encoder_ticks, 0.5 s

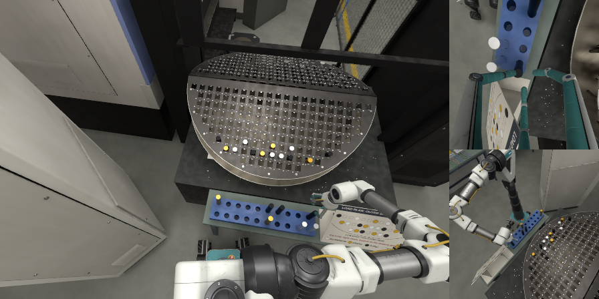R joints 65 90 -106 98 -98 48 -142, 300 -515 195, 1 0 -100, 89 -46 1, 43, tips 0 -28 199, 24 14 200, -24 14 200. Torso joints 502. Base. Camera 38 -15 1364, 48 -1 -88, -4 -100 -1
2783,3078,838,3161,938,2593,427,43,0,-28,199,24,14,200,-24,14,200,502,0,0,2048

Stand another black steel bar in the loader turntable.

2766,3080,828,3162,937,2573,424,43,0,-28,199,25,14,200,-25,14,199,502,0,0,2048
